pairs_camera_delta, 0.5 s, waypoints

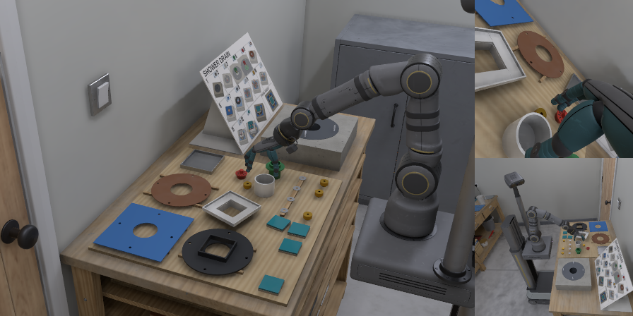R 71 36 1658, -2 86 50, -93 -19 30, 68, tips 13 0 105, 17 81 107, 3 80 105. Base. Camera 947, 2 -86 -50

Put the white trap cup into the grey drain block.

position x=+0 y=+0 z=+1 grip=+4 thumb thumb_x=+0 thumb_y=-3 thumb_z=-1 index index_x=+1 index_y=+2 index_z=-1 middle middle_x=+0 middle_y=+1 middle_z=+0 | base forward=+0 left=+0 turn_left=+0.0
